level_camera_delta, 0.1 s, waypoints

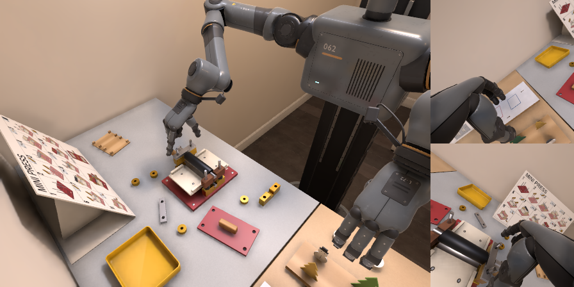R -121 544 598, -1 100 0, -78 -1 -62, 71, tips 17 -13 122, 29 105 124, 6 44 75, -13 40 66. L 225 410 218, -1 100 0, 71 0 71, 58, tips 17 -10 124, 27 -84 125, 6 -84 124, -16 -85 121. Base. Camera 666, -2 68 73, 100 3 0

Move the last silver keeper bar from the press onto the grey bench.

R501528501501499500499t500500500i500499501m500500500r500500499 L499500500499500499501t500500500i500500500m500501500 B500500499
